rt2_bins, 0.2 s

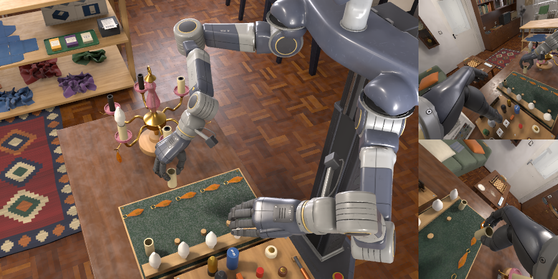R 538 -76 192, 1 0 -100, 100 4 1, 20, tips 16 30 124, 24 64 125, 6 66 125, -10 43 56, -22 42 51. L 486 310 432, -7 -42 -91, -85 50 -16, 96, tips 15 12 123, 21 -106 124, 4 -106 125, -13 -107 122, -28 -104 102. Base. Camera 830 738 1217, -32 -62 -72, -89 45 0

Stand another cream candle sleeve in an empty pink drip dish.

0 118 98 149 128 129 125 240 128 128 128 128 128 128 128 128 128 128 128 128 128 128 128 128 128 128 128 128 128 0 128 128 128 128 128 128 128 128 128 128 128 128 128 128 128 128 128 128
